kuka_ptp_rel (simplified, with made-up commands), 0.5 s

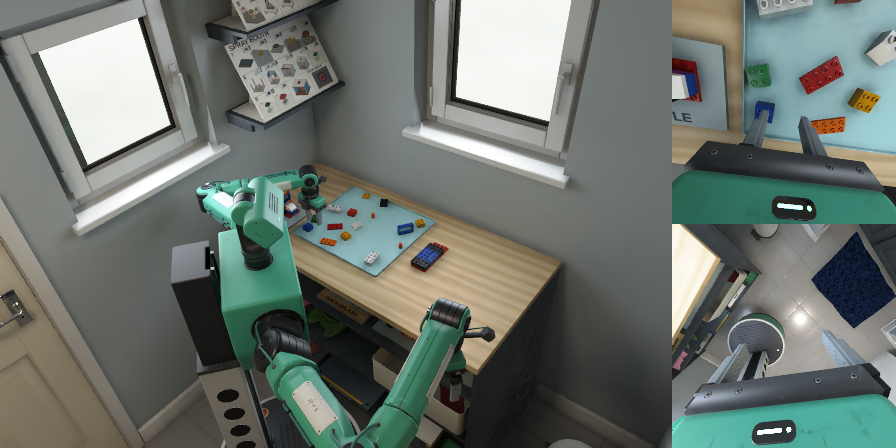R joints 133 71 -115 120 -70 97 -133, 447 -365 272, 0 0 -100, 0 -100 0, 110. L joints 111 121 -111 121 79 -92 38, 269 609 62, 0 0 -100, 59 -81 0, 45. Torso joints 612. Base. Camera 123 -1094 1374, 11 78 -62, 98 -20 -8

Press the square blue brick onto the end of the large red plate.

L: PTP_REL {A1 -0.41, A2 3.76, A3 1.09, A4 -0.75, A5 -0.79, A6 -0.35, A7 -4.51}
